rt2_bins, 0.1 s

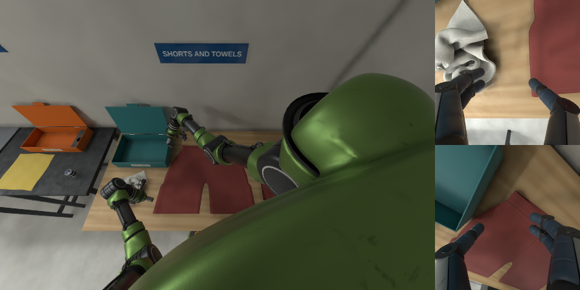R 651 -109 150, 0 0 -100, 8 -100 0, 77, tips 0 -49 146, 12 45 147, -12 45 147. L 471 220 92, 22 5 -97, -78 -58 -20, 75, tips 0 45 145, 12 -46 147, -12 -46 147. Base. Head -35 60. Camera 90 -38 981, 41 -29 -87, -57 -82 0

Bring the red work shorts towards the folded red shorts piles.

0 129 126 124 127 129 115 116 128 129 128 128 127 128 128 127 128 122 127 125 126 132 134 121 128 128 128 128 129 128 128 129 128 128 128 128 128 128
